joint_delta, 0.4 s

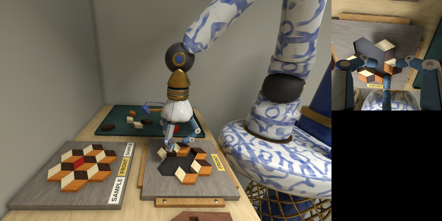R joints -46 21 -38 125 24 42 107, 406 85 56, -3 4 -100, -44 -90 -2, 43, tips 0 -30 133, 26 15 133, -25 14 132. Torso joints 511. Base. Camera 462 467 338, -5 -91 -41, -100 3 5

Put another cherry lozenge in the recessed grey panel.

R642494467516485489348499t500500500i500500500m500500500 B500500500
